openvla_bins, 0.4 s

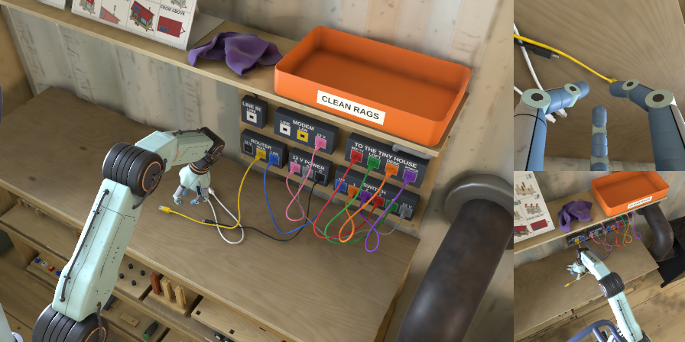R -219 86 1622, -32 64 69, -90 -43 -2, 28, tips 0 -22 147, 19 11 147, -19 11 146. Base. Camera 1298, 0 -72 -70

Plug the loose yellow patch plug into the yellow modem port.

121 127 134 101 142 202 51 128 128 128 128 128 128 128 128 128 128 128 128
